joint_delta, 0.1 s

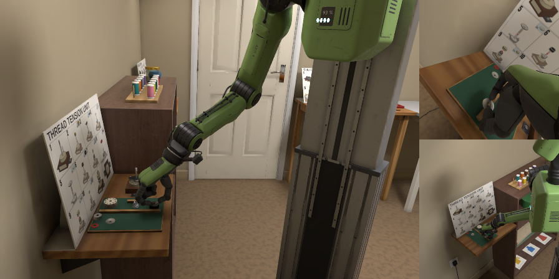R joints -19 24 95 -43 38, 370 -340 37, 1 -1 -100, 92 -40 1, 10, tips 17 29 106, 18 63 108, 6 44 66, -10 42 59. Torso joints 887. Base. Camera 848 272 516, -71 -61 -34, -66 75 4

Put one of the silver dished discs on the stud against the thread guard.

R481553536439609497t500501499i500496498m500500500r500500500
